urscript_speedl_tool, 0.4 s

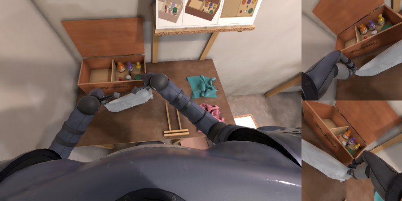R -21 618 359, 0 100 0, -39 0 92, 0, tips 15 39 125, 24 48 125, 7 50 126, -10 43 56, -22 42 51. L -249 613 269, 0 100 -1, 38 -1 -92, 0, tips 13 -41 124, 24 -46 124, 6 -49 125, -10 -43 56, -22 -42 51. Base. Head -6 66. Camera 781, 0 91 41, 100 0 0

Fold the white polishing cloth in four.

speedl(in_tool([-0.009, 0.023, -0.029, 0.00, 0.00, 0.09]), a=5) # right
rq_move(255) # right
set_thumb([0.000, 0.000, 0.000]) # right
set_index([0.000, 0.000, 0.000]) # right
set_middle([0.000, 0.000, 0.000]) # right
set_ring([0.000, 0.000, 0.000]) # right
set_little([0.000, 0.000, 0.000]) # right
speedl(in_tool([0.004, -0.027, -0.021, 0.00, 0.00, 0.06]), a=5) # left
rq_move(254) # left
set_thumb([0.000, 0.000, 0.000]) # left
set_index([0.000, 0.000, 0.000]) # left
set_middle([0.000, 0.000, 0.000]) # left
set_ring([0.000, 0.000, 0.000]) # left
set_little([0.000, 0.000, 0.000]) # left
set_base([0.000, 0.000, 0.000])
set_head([0.00, 0.00])
